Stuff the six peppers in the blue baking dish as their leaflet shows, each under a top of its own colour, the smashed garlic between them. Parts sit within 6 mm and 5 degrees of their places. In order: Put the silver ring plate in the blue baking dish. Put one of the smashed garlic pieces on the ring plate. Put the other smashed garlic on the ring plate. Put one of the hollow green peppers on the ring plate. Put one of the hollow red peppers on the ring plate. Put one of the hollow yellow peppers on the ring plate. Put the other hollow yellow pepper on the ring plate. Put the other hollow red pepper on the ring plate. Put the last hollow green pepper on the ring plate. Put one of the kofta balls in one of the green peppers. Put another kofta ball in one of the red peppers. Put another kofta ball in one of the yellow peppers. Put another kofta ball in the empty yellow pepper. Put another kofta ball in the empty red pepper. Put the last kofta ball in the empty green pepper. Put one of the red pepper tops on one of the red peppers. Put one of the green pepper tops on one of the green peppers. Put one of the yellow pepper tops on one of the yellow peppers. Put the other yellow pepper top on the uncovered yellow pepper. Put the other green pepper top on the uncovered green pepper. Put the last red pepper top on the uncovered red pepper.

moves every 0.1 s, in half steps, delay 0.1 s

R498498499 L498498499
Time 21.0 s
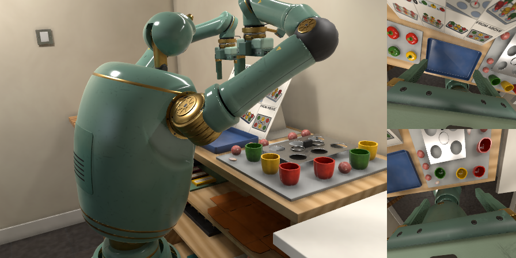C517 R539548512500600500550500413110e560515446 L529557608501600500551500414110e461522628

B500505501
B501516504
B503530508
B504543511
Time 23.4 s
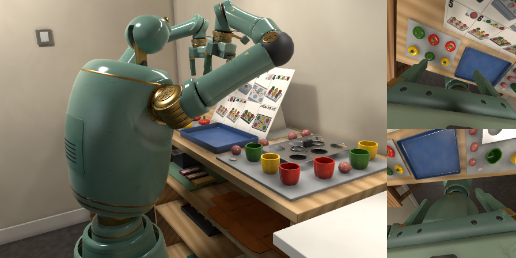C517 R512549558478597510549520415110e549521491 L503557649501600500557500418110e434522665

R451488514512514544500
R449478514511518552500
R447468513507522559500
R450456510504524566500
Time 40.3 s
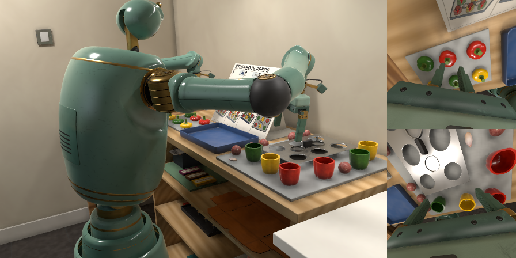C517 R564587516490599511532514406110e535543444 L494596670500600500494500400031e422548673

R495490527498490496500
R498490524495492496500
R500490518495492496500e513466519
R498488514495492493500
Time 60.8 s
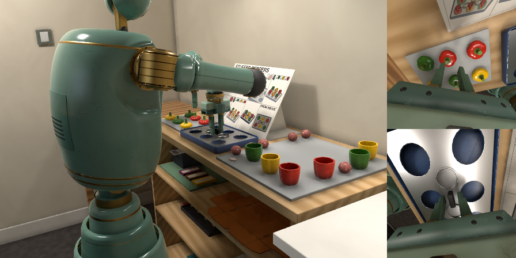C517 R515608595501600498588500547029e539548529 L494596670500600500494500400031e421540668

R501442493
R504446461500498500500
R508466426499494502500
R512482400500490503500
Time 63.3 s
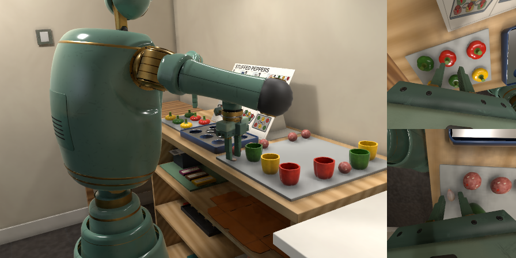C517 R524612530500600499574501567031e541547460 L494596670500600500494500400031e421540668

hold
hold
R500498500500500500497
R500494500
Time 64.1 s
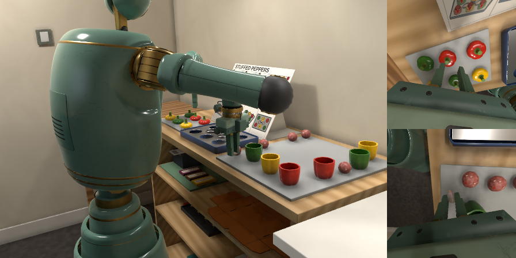C517 R524606530500600500574500567016e541546460 L494596670500600500494500400031e421540668

R492442540500506500500
R485468579499518502500
R479490601499542502500
R478498605500564500500
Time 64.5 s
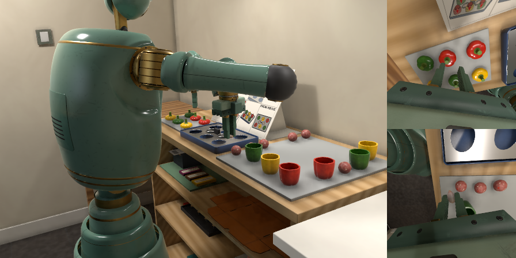C517 R522595542500600500581500558017e546540471 L494596670500600500494500400031e421540668

R479500595501574498500
R481502587503578500500
R485502579503578500500
R485502576501578498500
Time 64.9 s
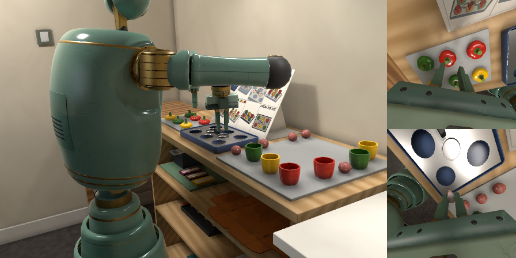C517 R518596562500600499600500505017e550537496 L494596670500600500494500400031e421540668

R485502576501578498500
R483502578503578500500e483490578
R484502584503580500500
R483504588503578500500
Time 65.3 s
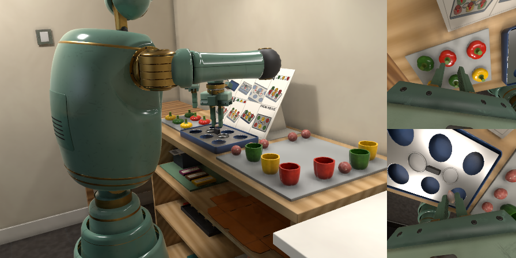C517 R514597580500600499585499448017e547533514 L494596670500600500494500400031e421540668

R481510599503572500500
R478520602503560500500
R483532578503536500500
R491538545503512500500
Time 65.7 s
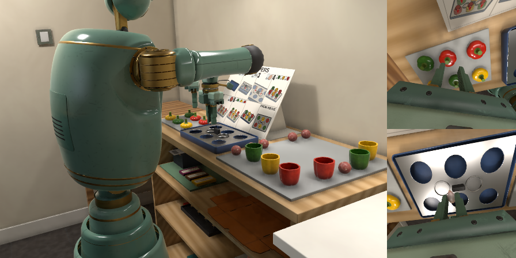C517 R510600601500600499551499414017e538531534 L494596670500600500494500400031e421540668

R498524517503502500500
R500508503
hold
hold
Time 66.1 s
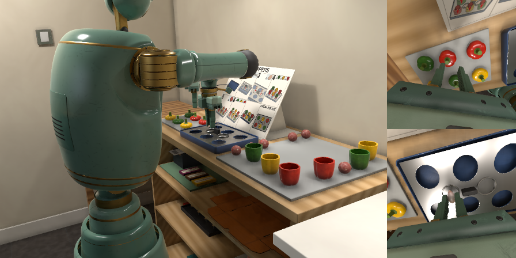C517 R509604605500600500548500412017e535535539 L494596670500600500494500400031e421540668

R499512502500502500500
R499522502
R499516502500502500500
R498506499500502500515
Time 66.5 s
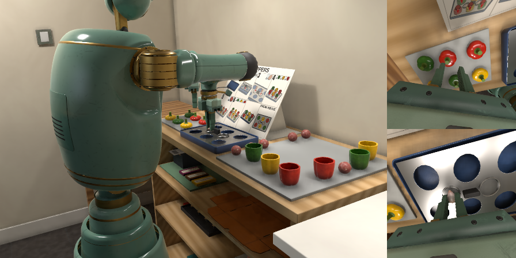C517 R509607605500600500547500412017e535537539 L494596670500600500494500400031e421540668

R498500499500500500511
R498500499
hold
R500496500
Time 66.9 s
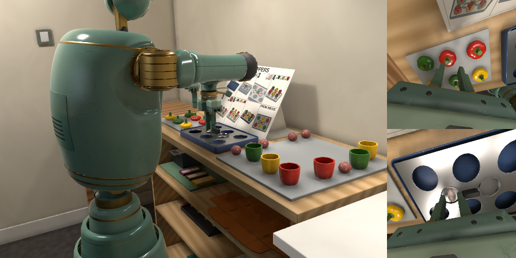C517 R509608605500600500547500412028e534537539 L494596670500600500494500400031e421540668

R500472500
R504448493
R529450467
R553468438
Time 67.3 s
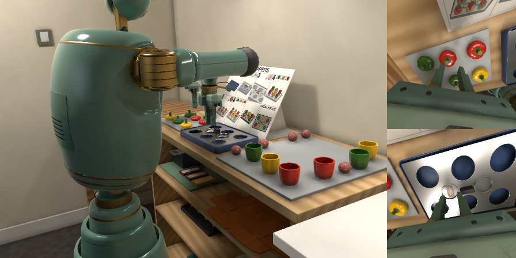C517 R510602604500600500547500412028e535533539 L494596670500600500494500400031e421540668

R573486418e548498410
R582496407500498500504
R585502404
R585504404499498502500
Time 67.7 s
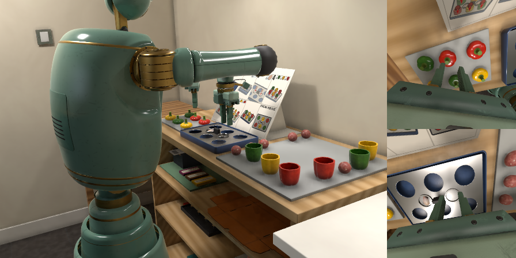C517 R527597585500600501548500412032e545531520 L494596670500600500494500400031e421540668

R585504404497496500500
R583504403497496500500
R583504403
R586504403500498500503
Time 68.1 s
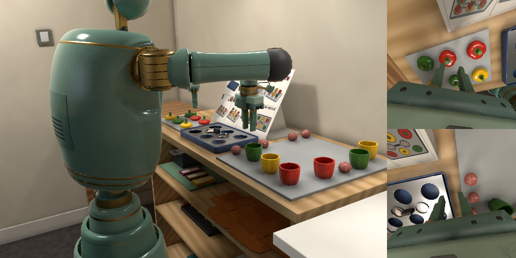C517 R546598564500600500550500413032e550532496 L494596670500600500494500400031e421540668

R584506406500496500500
R584510406498496499496
R585512404
R585514404498498499500
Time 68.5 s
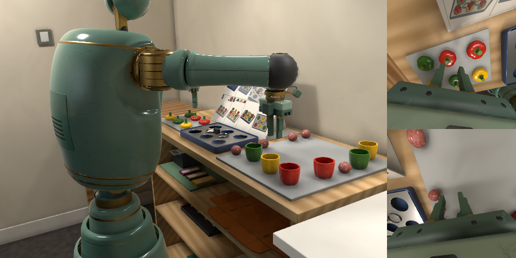C517 R564600543500600500552500415031e548534476 L494596670500600500494500400031e421540668

R584516406
R581516409500498500500
R581518409
R580518410
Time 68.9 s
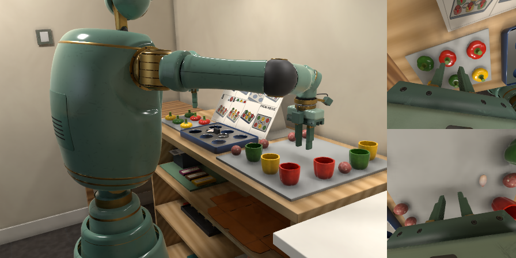C517 R583604522499600500554501416031e544536464 L494596670500600500494500400031e421540668

R563516430
R542514451
R520508477
R505502494
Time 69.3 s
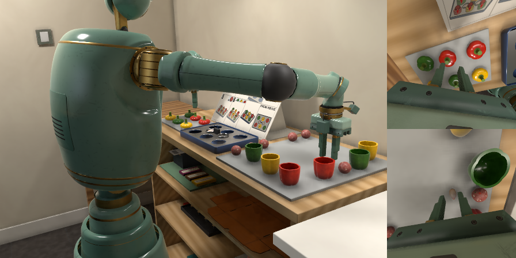C517 R595608508499600500554501416031e543538461 L494596670500600500494500400031e421540668

hold
hold
hold
R497518500500506500500
R494534500500512497500
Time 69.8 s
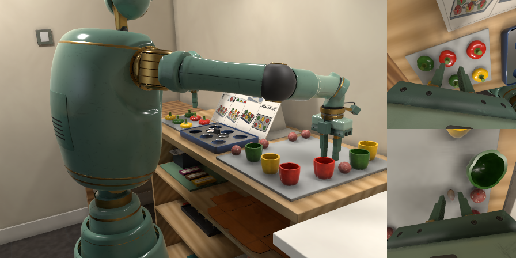C517 R595608508500600500553500415031e543539461 L494596670500600500494500400031e421540668

R497526500500510497500
R498510499500504500485
hold
hold
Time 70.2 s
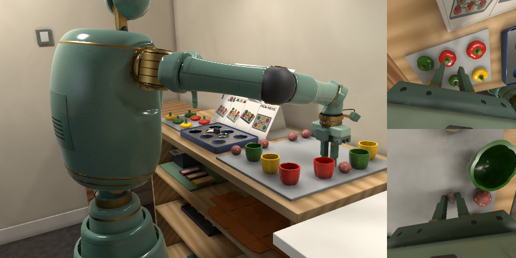C517 R595613508500600500548500412017e543540461 L494596670500600500494500400031e421540668

R499498502500500500497
hold
hold
R498496499
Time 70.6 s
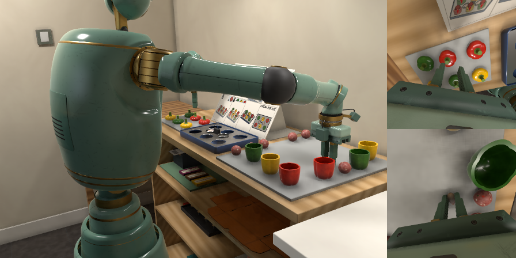C517 R595613508500600500548500412017e543540461 L494596670500600500494500400031e421540668

R498484499
R495470503
R472462529500498500500
R446464554500492500500
